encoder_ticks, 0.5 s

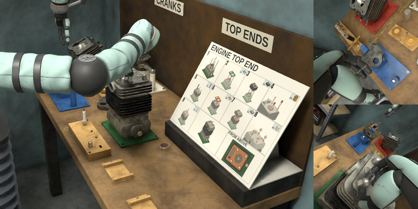R joints 82 50 -62 78 139 -84 -29, 546 -108 992, -1 -1 -100, -6 100 -1, 6, tips 14 26 91, 15 52 92, 6 37 62. L joints 119 73 -104 112 -107 104 -67, 456 229 1047, -1 -42 -91, 0 -91 42, 32, tips 13 -16 105, 20 -61 105, 5 -62 105. Torso joints 239. Base. Camera 96 -1165 1477, 42 79 -44, 89 -46 2
2982,2622,1342,2940,3625,1088,1723,6,14,26,91,15,52,92,6,37,62,3405,2883,868,3319,835,3232,1286,32,13,-16,105,20,-61,105,5,-62,105,239,0,0,2048

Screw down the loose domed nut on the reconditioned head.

2972,2646,1344,2993,3562,1151,1799,0,15,30,88,16,45,89,6,37,60,3406,2885,868,3322,835,3233,1287,33,12,-16,105,20,-61,106,5,-62,105,239,0,0,2048
